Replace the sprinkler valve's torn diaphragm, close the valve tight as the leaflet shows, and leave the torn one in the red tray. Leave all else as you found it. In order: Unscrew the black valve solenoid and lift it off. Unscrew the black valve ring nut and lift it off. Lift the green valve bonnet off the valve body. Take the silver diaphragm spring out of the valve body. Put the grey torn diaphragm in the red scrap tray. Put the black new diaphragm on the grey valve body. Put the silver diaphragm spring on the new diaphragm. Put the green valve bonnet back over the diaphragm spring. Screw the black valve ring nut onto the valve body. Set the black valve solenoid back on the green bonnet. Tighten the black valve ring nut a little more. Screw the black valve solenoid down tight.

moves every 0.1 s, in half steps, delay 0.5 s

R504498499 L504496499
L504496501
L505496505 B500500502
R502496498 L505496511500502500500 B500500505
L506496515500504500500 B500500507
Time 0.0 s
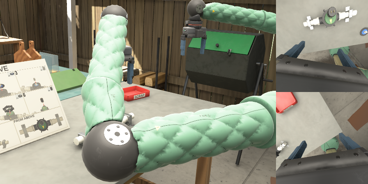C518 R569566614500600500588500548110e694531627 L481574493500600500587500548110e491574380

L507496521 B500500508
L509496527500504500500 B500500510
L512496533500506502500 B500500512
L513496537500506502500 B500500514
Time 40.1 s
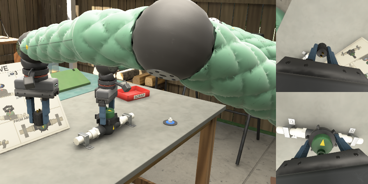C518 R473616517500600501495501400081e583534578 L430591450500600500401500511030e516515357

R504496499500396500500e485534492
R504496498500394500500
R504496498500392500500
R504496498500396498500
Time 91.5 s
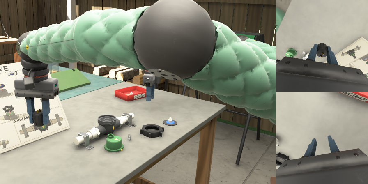C518 R519619587500600500535500594038e637556635 L430592450500600500401500511030e516515357

R539502423
R529500446
R520498467
R512498484
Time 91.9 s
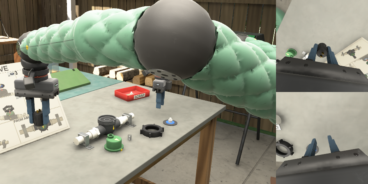C518 R530619566500600500535500594038e636554635 L430592450500600500401500511030e516515357

R505498495
hold
hold
hold
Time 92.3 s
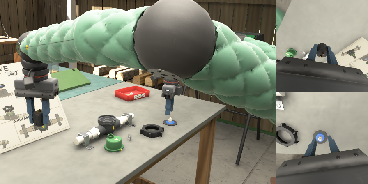C518 R538620550500600500535500594038e633554633 L430592450500600500401500511030e516515357

R502508500
R502520500
R504528499e490518497
R504528499e490518497
R502522500e490518497
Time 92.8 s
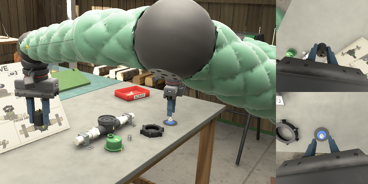C518 R539620548500600500535500594038e633554633 L430591450500600500401500511030e516515357

R502516500e492512497
Re492512497
hold
hold
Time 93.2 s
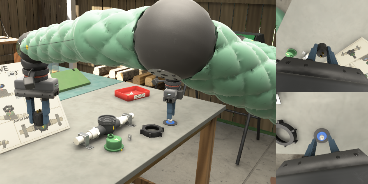C518 R539625548500600500535500594038e632557633 L430591450500600500401500511030e516515357

R504500499500500500462
hold
hold
hold
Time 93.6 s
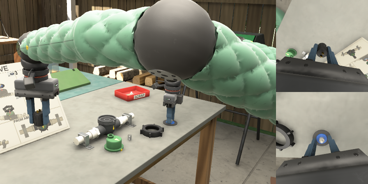C518 R539628548500600500535500594038e632558633 L430591450500600500401500511030e516515357

hold
hold
hold
hold
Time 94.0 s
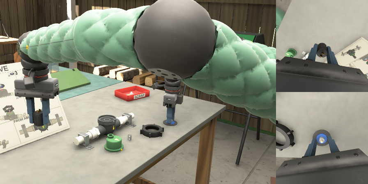C518 R539628548500600500535500594028e632558633 L430592450500600500401500511030e516515357

R498482498
R491468495
R474458487
R453456478
R431460468
R418466460e421486446
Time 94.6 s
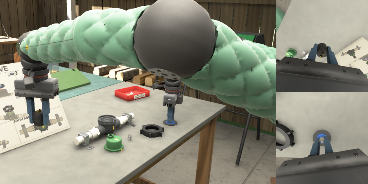C518 R539628548500600500535500594016e632558633 L430592450500600500401500511030e516515357

R412470457
R410472457
R410474459
R412472459
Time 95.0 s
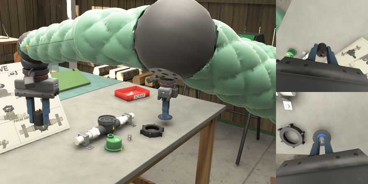C518 R531620544501600500535500594016e626555629 L430591450500600500401500511030e516515357

R412472457
R410474457
R408474457
R412476459e430498412
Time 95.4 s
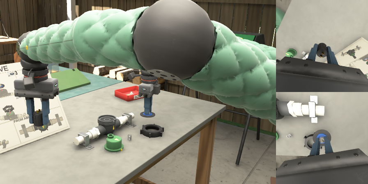C518 R508614534501600500535500594016e607551614 L430592450500600500401500511030e516515357

R423484463
R436494470
R461508481
R483516492
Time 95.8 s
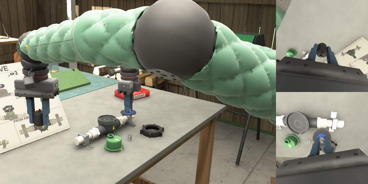C518 R488608524501600500535500594016e592551598 L430592450500600500401500511030e516515357

R496510499
hold
hold
hold
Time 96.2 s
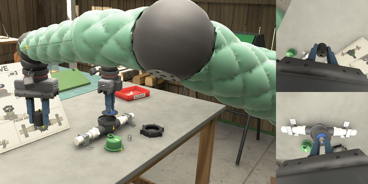C518 R474608517501600500535500594016e582550584 L430592450500600500401500511030e516515357

R502498502
R504502501
R504504501
R504504499
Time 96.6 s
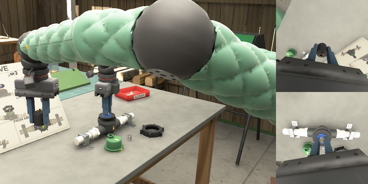C518 R473610517500600500535500594016e582551584 L430591450500600500401500511030e516515357

R504504499
R504506499
R502506502
R502506502
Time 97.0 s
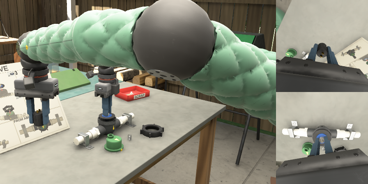C518 R473610517500600500535500594016e582552584 L430592450500600500401500511030e516515357

R504504499
R504500499
R504498499500500502513
hold
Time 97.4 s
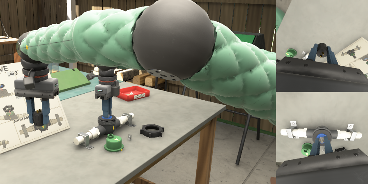C518 R473612517500600500535500594016e582553584 L430591450500600500401500511030e516515357

hold
hold
hold
R502496500
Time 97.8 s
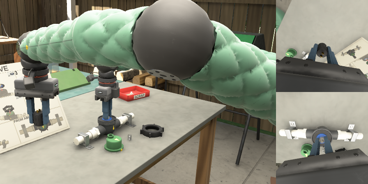C518 R473613517500600500535500594016e582553584 L430592450500600500401500511030e516515357

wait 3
R504484499
R508470499
R523460491
R538458481500502500507
R557466471
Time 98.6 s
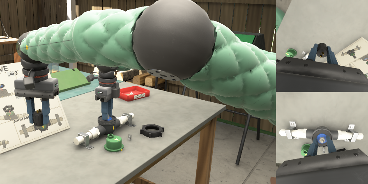C518 R473614517500600500535500594029e582553584 L430591450500600500401500511030e516515357

R570478463
R574496462
R566512463
R549530474
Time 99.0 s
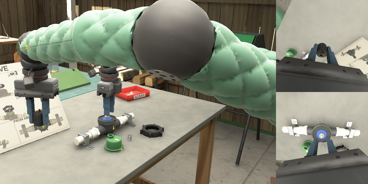C518 R477607515500600500536500593029e583549586 L430592450500600500401500511030e516515357

R532542484
R517554492
R508556497
R504544499
